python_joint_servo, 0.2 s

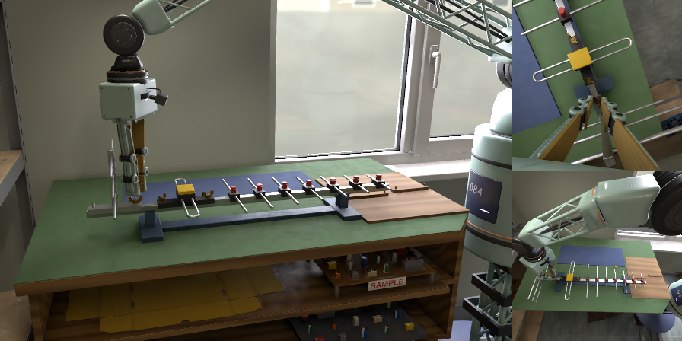R joints 3 61 59 0 60 -156, 1046 -57 922, 0 0 -100, 46 89 0, 22. Torso joints 157. Base. Camera 1041 1078 1293, -23 -93 -29, -97 24 0
arm.servo_j([0.056, 1.066, 1.037, -0.001, 1.042, -2.724])
arm.gripper.move(0.022)
torso.move(0.157)
base.move(0.000, 0.000, 0.000)

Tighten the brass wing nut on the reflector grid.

arm.servo_j([0.055, 1.073, 1.029, -0.002, 1.043, -2.975])
